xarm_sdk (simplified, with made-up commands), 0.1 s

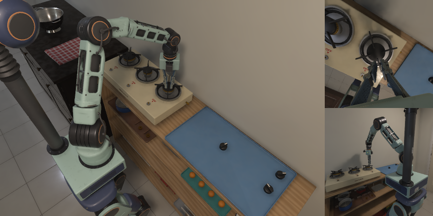R 527 99 171, 0 0 -100, 70 -71 0, 15. Base. Camera -72 -527 980, 43 49 -76, 75 -66 1
arm.set_servo_cartesian([527.3, 98.7, 170.8, -180.0, -0.1, 44.5])
arm.set_gripper_position(92)
base.move(0.0, 0.0, 0.0)

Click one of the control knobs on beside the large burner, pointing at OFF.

arm.set_servo_cartesian([530.0, 75.7, 190.8, -180.0, -0.1, 41.0])
base.move(0.0, -0.2, 0.0)
